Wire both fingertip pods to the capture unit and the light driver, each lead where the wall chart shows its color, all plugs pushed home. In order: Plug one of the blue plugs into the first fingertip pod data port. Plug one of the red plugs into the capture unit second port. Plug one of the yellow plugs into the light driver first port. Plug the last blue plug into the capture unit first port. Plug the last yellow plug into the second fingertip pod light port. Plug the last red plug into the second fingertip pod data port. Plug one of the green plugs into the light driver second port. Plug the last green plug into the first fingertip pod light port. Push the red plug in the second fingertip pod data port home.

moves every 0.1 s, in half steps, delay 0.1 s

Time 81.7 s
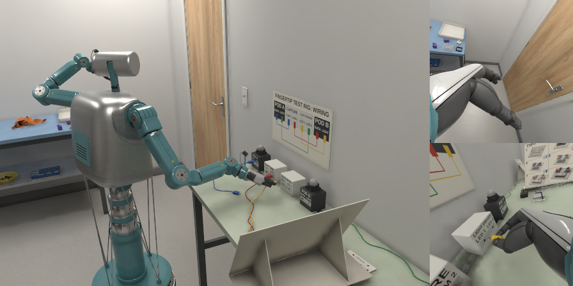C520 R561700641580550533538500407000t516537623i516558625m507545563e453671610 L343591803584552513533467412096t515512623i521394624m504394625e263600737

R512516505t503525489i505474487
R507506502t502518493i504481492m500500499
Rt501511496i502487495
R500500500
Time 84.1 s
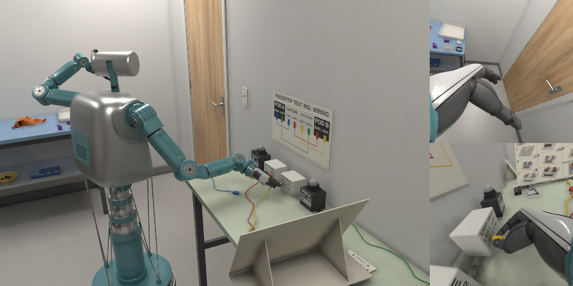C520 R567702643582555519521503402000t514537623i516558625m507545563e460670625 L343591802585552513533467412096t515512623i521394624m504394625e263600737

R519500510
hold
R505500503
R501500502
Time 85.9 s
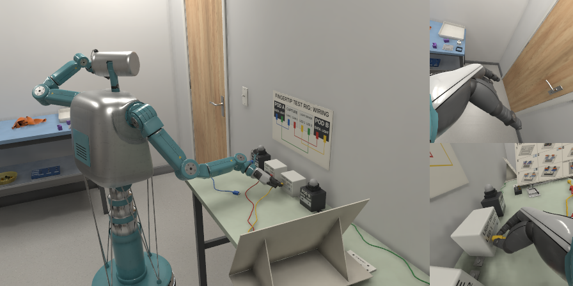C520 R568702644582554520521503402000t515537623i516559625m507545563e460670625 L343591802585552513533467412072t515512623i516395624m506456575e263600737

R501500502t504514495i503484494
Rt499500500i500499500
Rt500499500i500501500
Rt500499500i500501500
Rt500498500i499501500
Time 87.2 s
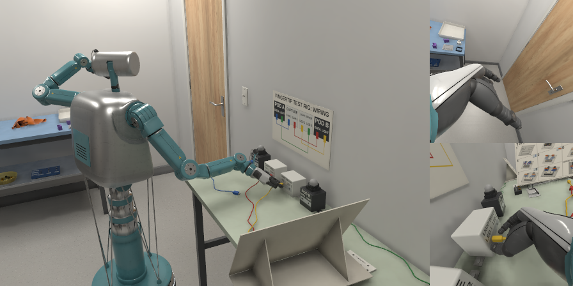C520 R567701643582554520522503402021t515522624i515573626m507544572e459671624 L343591803584552513533467412062t515507624i516404625m506456574e263600737

R469450497500496500500t500482500i500517500e484504459 Lt500487500i500513500
R461434506500490497500t500481500i500518500m500500501e480502457 Lt500488500i500513500
R460422517502484496500e478500458 Lt500487500i500513500
R458418524502480496500e485496460 Lt500487500i500512500
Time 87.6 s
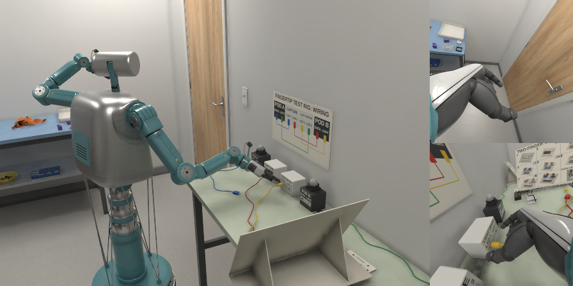C520 R559687645581553526528504404053t515500625i515594626m506544574e455671615 L343591802584552513533467412039t515492624i516421625m506456574e263600737

R457416530502478496500e491494464 Lt500488500i500505500
R458414534502478496500e497490468 Lt500490500i500504500
R458412534502478496500e501488473 Lt500499500i500504500
R458414534502476496500e507486476 Lt501490498i501515497m500500498
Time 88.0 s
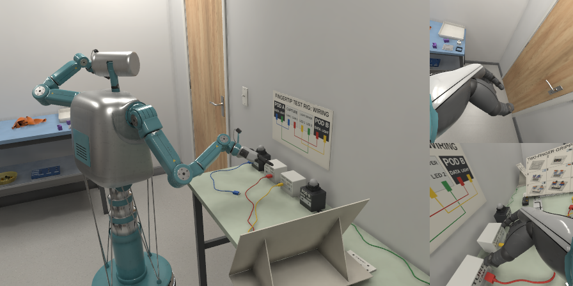C520 R550669652577550539543504410057t515498624i515596626m506544574e454669608 L343591802584552513533467412023t515481624i516428625m506456574e263600737

R458414534502476496500e510484481 Lt500498500i499500500m500500501
R460412533501478494500e517482486 Lt500492499i500505499m500500499
R460412533501478494500e521480491 Lt499502501i499492502m500500501
R458414534502476496500e525480495
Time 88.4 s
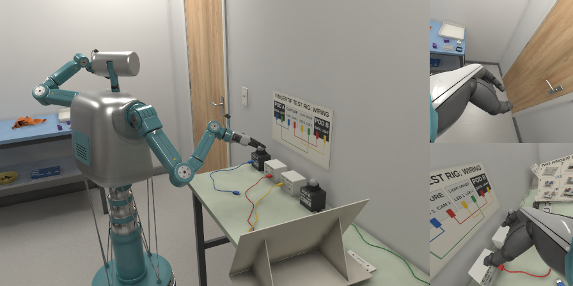C520 R541650660571547552558502419057t515498624i515596626m506544574e457666605 L343591802584552513533467412016t515475624i516433625m506456573e263600737

R458414534502476496500e528478500
R460414533502478496500e535474505 Li500498500
R460414533502478496500e540472511
R460418533502478496500e542470517
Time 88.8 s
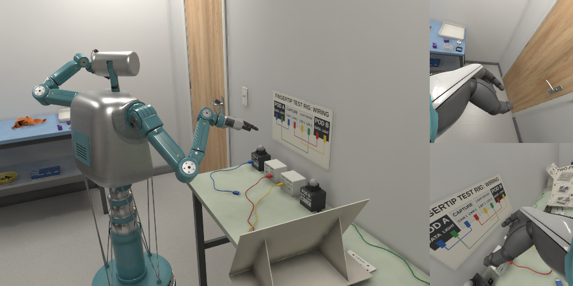C520 R531631668563544564571501430057t515498624i515596626m506544574e465660606 L343591802584552513533467412021t515478625i515428626m506456574e263600737

R463422531502478496500e542468520
R469434525500482497500e537470519
R478454518500488497500e526476515
R488474510502492499500
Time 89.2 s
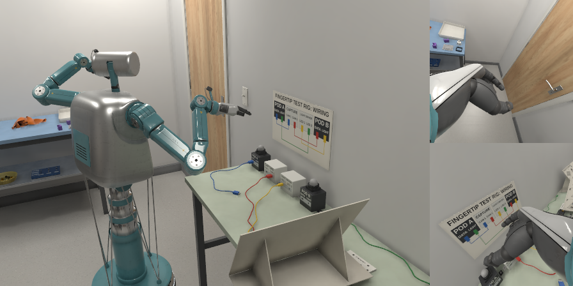C520 R524617674555542572579500439057t515498624i515596626m506544574e472654610 L343591803584552513533467412021t515478625i515428626m506456574e263600737

R494490505
hold
hold
hold
B500498498
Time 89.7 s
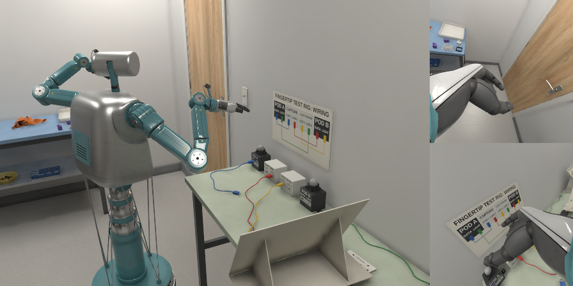C520 R523616675554542573580500440057t515498624i515596626m506544574e473654610 L343591802584552513533467412021t515478625i515428626m506456574e263600737

B501493494
B501487488
B502479481
R503500497 B503472473
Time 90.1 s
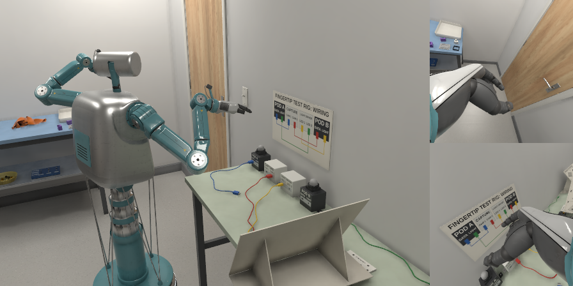C520 R527615665557542571578500438057t515498624i515596626m506544574e475654603 L352592800585552509530467411021t515478625i515428626m506456574e270600737

B503466467
B503460462
B503455457
B503450452
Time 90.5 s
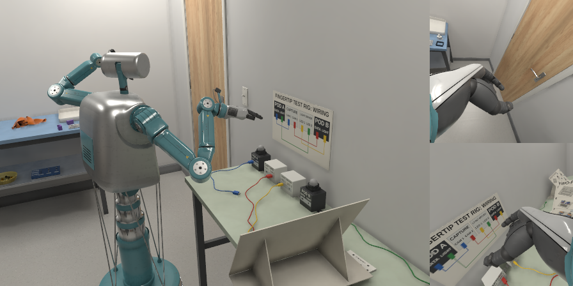C520 R538615634564542564570500429057t515498624i515596626m506544574e479654578 L380592788585552499519467408021t515478625i515428626m506456574e291600736

B504445447
B504440443
B504437440
B503435438
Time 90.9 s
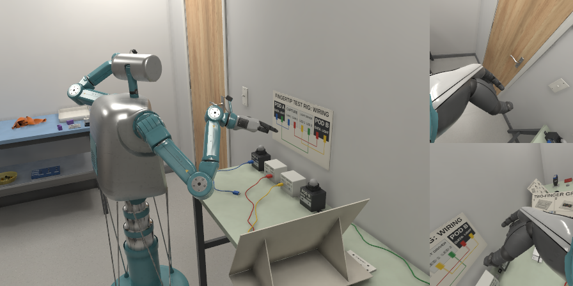C520 R548616585575542552557500418057t515498624i515596626m506544574e479654540 L418592764584552484503467406021t515478625i515428626m506456574e321600729

B503433436
B504431434
B504430433
B504430433
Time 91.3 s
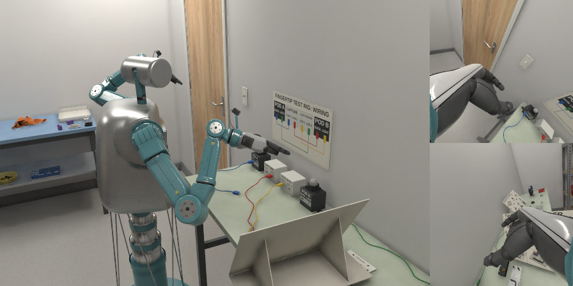C520 R547616527584542535539500408057t515498624i515596626m506544574e470654497 L457592729579552468484467407021t515478625i515428626m506456574e355600714

B503431434
B503433436
B504435438
B504437440
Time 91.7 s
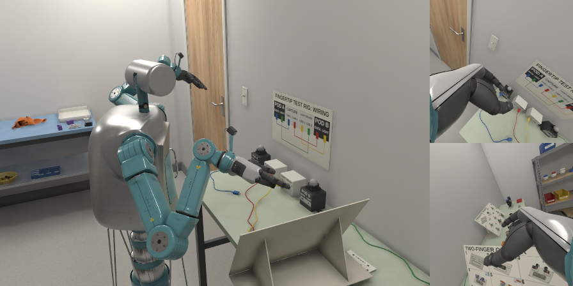C520 R534616471589542518520500402057t515498624i515596626m506544574e454654457 L487591687571552452465467412021t515478625i515428626m506456574e384600692

B504440443
B503445447
B503450452
B503455457
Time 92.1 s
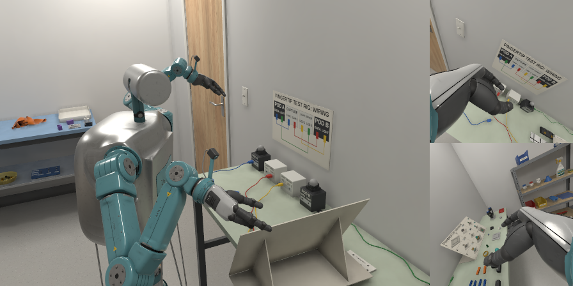C520 R516616427591542503503500400057t515498624i515596626m506544574e434654427 L505591647562552441451467419021t515478625i515428626m506456574e405600671

B503460462
B503466467
B503473474
B502480481
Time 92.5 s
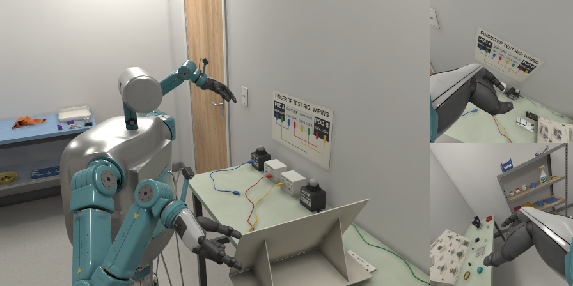C520 R501616401591542493492500400057t515498624i515596626m506544574e420654410 L513591622556552435443467425021t515478625i515428626m506456574e416600656

B501487487
B501493493
hold
hold
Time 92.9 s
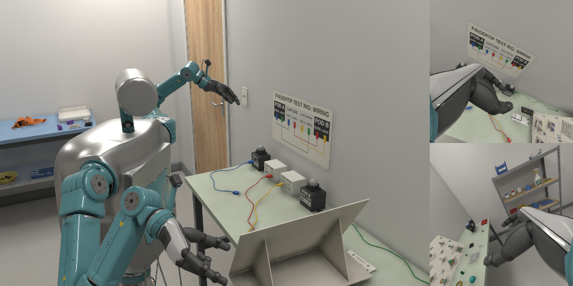C520 R497616395590542491490500401057t515498624i515596626m506544574e416654406 L515591616554552434441467426021t515478625i515428626m506456574e418600652

hold
hold
hold
hold
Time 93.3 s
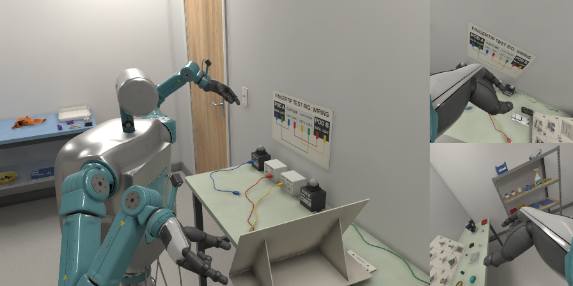C520 R497616396590542491490500401057t515498624i515596626m506544574e416654407 L515591616554552434441467426021t515478625i515428626m506456574e418600652

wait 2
L503502497500502500500
L511504494500504500500e504494502
L522510489497508500500e508488501
L533516483494512499500e513486503
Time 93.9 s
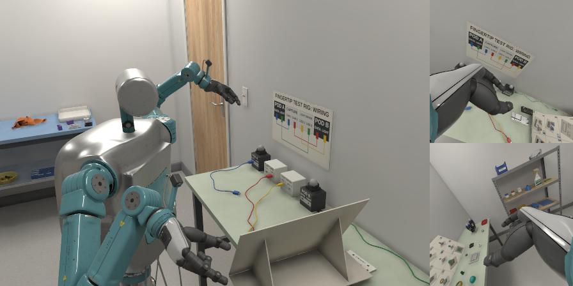C520 R497615396590542491490500401057t515498624i515596626m506544574e416654406 L517592615553552433439467428021t515478625i515428626m506456574e419599652

L541522477493514498500e518484503
L548528473493516498500e522478505
L554538471492516496500e528478506
L558548473489516496500e532476505
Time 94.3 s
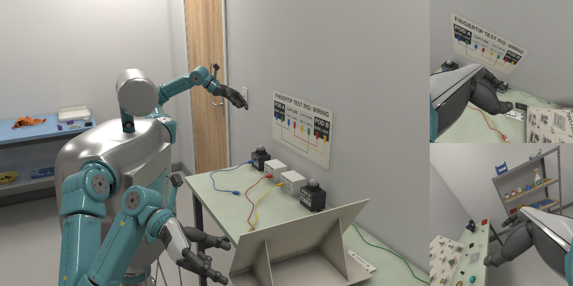C520 R497615396590542491490500401057t515498624i515596626m506544574e416653406 L526597610545548424431464437021t515478625i515428626m506456574e424595653

L561560473486516496500e537474504
L559570477486512496500e541474503
L556580483486508493500e543476501
L550592492486504493500e545478502
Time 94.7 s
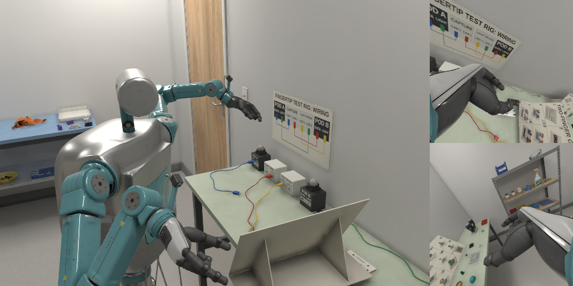C520 R497616396590542491490500401057t515498624i515596626m506544574e416654406 L538611604537539416424461448021t515478625i515428626m506456574e433590654

L544604503489500493500e548482502
L533612515492494494500e550486501
L519620526496488493500e551490499
L502624537499484493500e546492499
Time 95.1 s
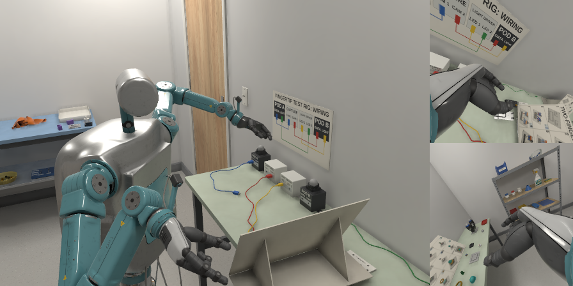C520 R497616396590542491490500401057t515498624i515596626m506544574e416653406 L547633605540531414423461450021t515478625i515428626m506456574e444588654

L484626547503482495500
L470624561512478495500
L454616567516480494500
L441606567520480496500e536510499
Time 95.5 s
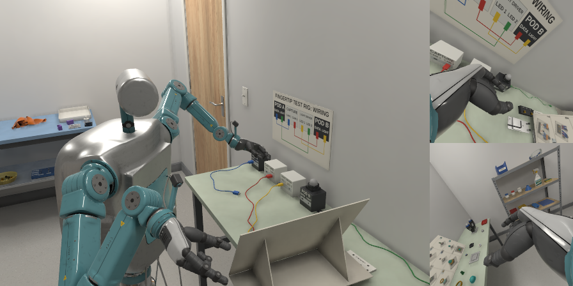C520 R497616396590542491490500401057t515498624i515596626m506544574e416654406 L543660616553532421428467438021t515478625i515428626m506456574e452588654

L431594567524480498500e537508498
L423580566526482500500e530510499
L420564563526486500500e523514499
L422550559528488500500e520514499
